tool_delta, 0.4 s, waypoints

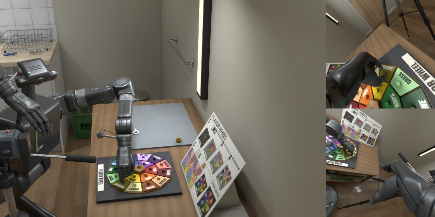R -460 604 1129, -1 100 1, 96 1 -27, 96, tips 15 -12 123, 21 106 124, 4 106 125, -13 107 122, -28 104 102. L -184 943 1294, 0 100 1, -8 -1 100, 9, tips 16 -30 124, 17 -64 126, 7 -45 63, -10 -42 56, -22 -42 51. Base. Camera 997, -1 43 90, 100 1 0

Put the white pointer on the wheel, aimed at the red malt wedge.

R500500500499499500500t500500500 L500500470500500500499t499499500i499500500m499500508r500501509l501502508 B500500500
